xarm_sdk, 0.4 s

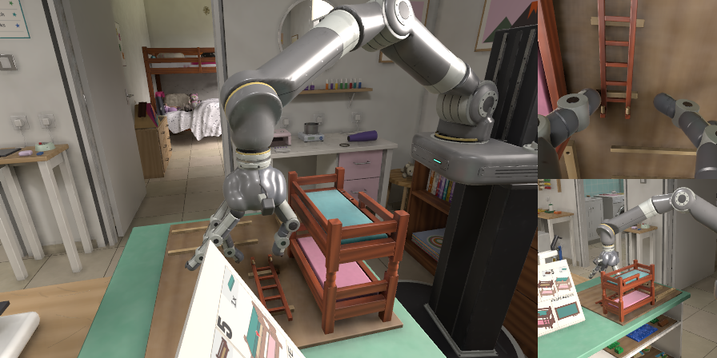R 657 359 105, -1 -1 -100, 98 19 -1, 56, tips 0 -40 176, 30 123 158, 0 39 178, -30 101 173. Base. Camera 639 842 438, -1 -93 -36, -100 2 -2
arm.set_servo_cartesian([657.2, 358.6, 105.2, -179.5, 0.6, 100.8])
arm.set_gripper_position(311)
arm.move_thumb(0.0, -40.5, 175.9)
arm.move_index(30.3, 123.3, 158.4)
arm.move_middle(0.0, 38.5, 178.1)
arm.move_ring(-30.3, 100.8, 173.4)
base.move(0.0, 0.0, 0.0)

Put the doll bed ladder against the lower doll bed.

arm.set_servo_cartesian([657.0, 358.9, 80.3, -179.9, 0.2, 100.8])
arm.set_gripper_position(312)
arm.move_thumb(0.0, -40.8, 175.9)
arm.move_index(30.3, 124.9, 156.8)
arm.move_middle(0.0, 38.4, 178.0)
arm.move_ring(-30.3, 100.7, 173.1)
